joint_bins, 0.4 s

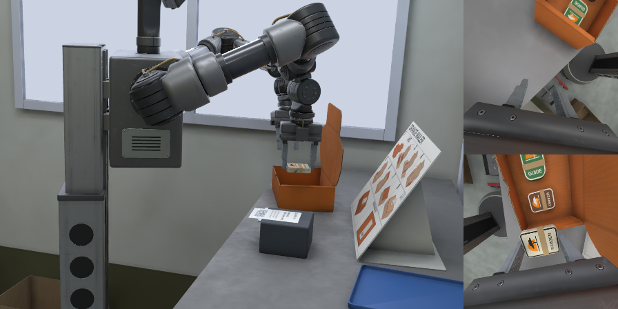R joints 117 6 -113 107 -63 21 108, 466 -48 132, -1 0 -100, 99 -14 -1, 66. L joints 116 47 -124 99 -60 25 63, 533 327 108, 0 -28 -96, -98 -17 5, 50. Torso joints 691. Base. Camera 33 -1552 500, 16 96 -22, 99 -15 4

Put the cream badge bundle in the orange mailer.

110 94 116 83 136 127 120 131 128 128 128 127 128 129 127 117 127 128 128 128
